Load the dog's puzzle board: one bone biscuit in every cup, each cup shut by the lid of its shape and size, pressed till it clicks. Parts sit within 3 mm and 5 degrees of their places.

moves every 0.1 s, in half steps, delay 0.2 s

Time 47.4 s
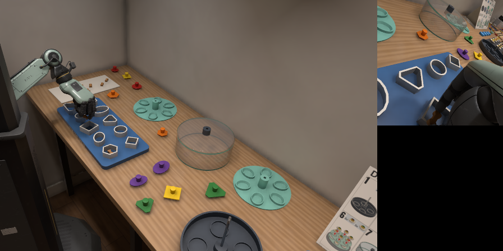C535 R407681504499600500591501458013t519533649i521577650m509554576r487552567e333646443

R556504429498520497500
R549506440499516498500
R536514461499512498500
R518520481
R507516492
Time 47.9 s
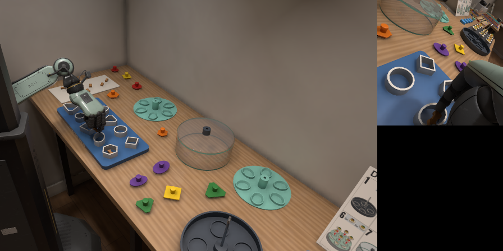C535 R423682484500600500582500443013t519533649i521577650m509554576r487552567e328646448

R500506497499502498500t502510498
hold
hold
R502504499t501508498i501493498
R503508498t500503499i500497499
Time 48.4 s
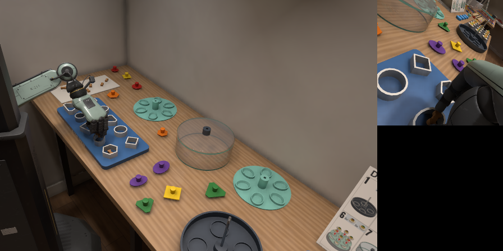C535 R425685482501600500580499440013t520534649i521577650m509554576r487552567e328646449

R502506499t500499500i500501500
hold
Rt500499500
Ri500501500
R500496500t500498500i500502500
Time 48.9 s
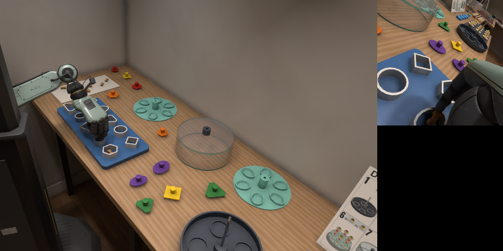C535 R425686481501600500580499440015t519532649i520578650m509554576r487552567e328646449

R501492502t500494500i499507500m500499503r500499502
R507484512m500498508r500497507
R515480529t500497500m500498509r500497508
R532484553500498500500m499499508r500498508
R550492575m499500506r500499505
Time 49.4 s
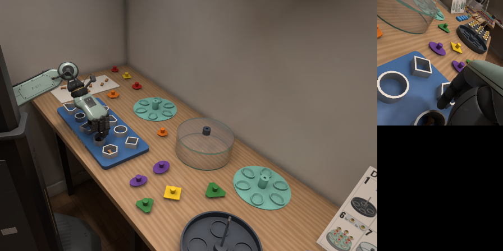C535 R426684483501600500580499440023t519526649i520585650m509553581r487550572e329646450

R557498587m500500503r500500504
R557500590500498500500m500501503r500500502
R554500590
R551498592500498500500
R548498595
